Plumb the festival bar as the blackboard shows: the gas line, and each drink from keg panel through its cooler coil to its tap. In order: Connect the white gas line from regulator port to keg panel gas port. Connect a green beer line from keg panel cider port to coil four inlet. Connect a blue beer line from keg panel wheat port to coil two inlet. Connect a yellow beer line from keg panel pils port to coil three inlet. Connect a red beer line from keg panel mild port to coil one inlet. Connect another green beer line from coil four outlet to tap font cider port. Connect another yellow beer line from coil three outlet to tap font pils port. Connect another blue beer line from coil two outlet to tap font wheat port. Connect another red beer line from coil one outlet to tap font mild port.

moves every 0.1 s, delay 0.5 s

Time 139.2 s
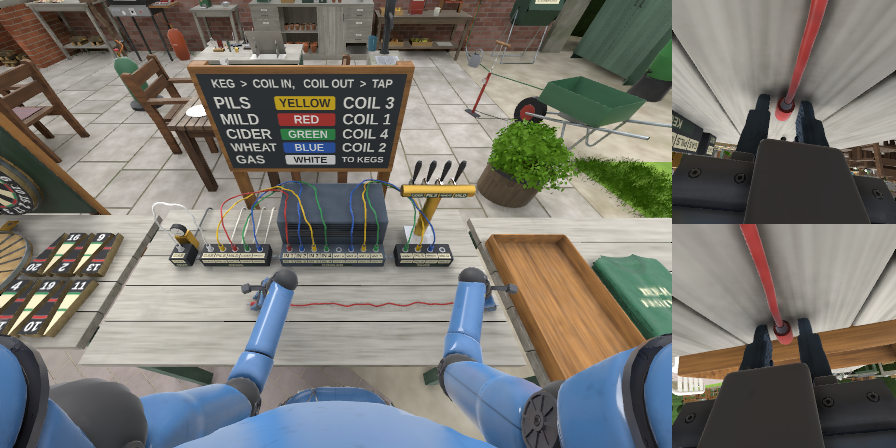C550 R645718333560580498504500600029e571652267 L429718333440580500500500400029e452655255 E500550

hold
hold
hold
R498491500502502502500 L501491500502499498500
R497481501504504505500 L502482500504497495500
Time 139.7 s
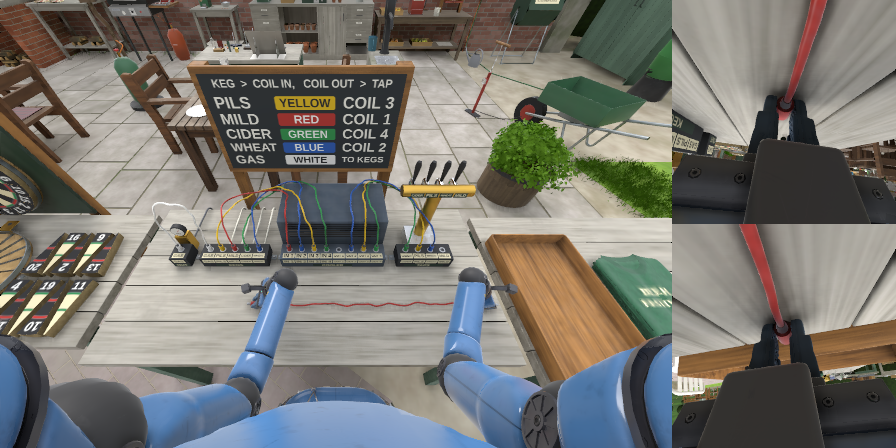C550 R645718333560580498504500600015e571652267 L429718333440580500500500400015e452655255 E500550

R495476501507506509500 L503477500507493491500
R492475501509508511500 L504475501509491489500
R490475502509509512500 L506475503509490488500
R488476503509510513500 L507476504509490487500
R487477505510510513500 L507476504509491487500
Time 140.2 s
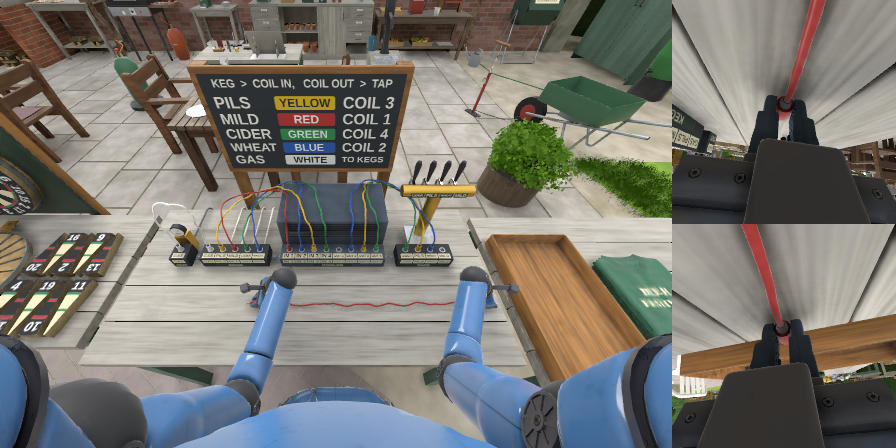C550 R644714333558582498507497600014e571652266 L429714333443582501503503400015e452656254 E500550

R486476505510509513500 L507476504510490487500
R485476504510509513500 L508476504510490487500
R484476505510510512500 L509476504509490488500
R483476505510510512500 L509476505509490488500
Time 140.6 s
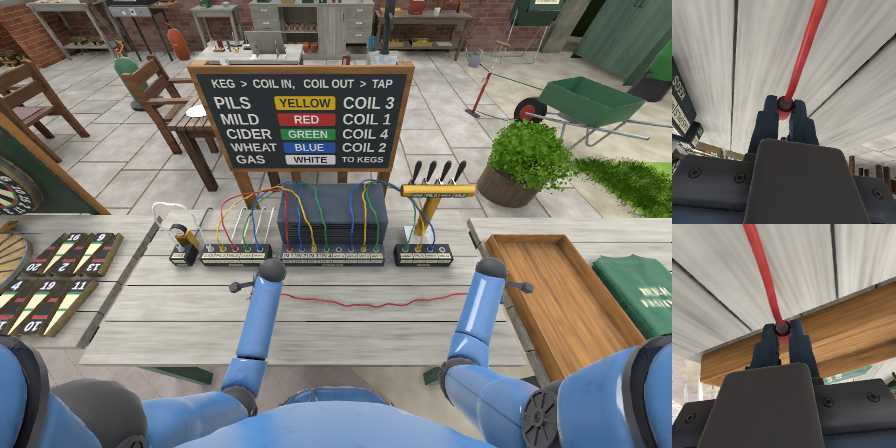C550 R640703335542591504522486597015e572653265 L432703334458591506519515403015e451656251 E500550

R482476506510509513500 L509476506510491487500
R481476506510509513500 L510476507510491487500
R480476506510509513500 L510476506510490487500
R479476506510509513500 L511476506510490487500
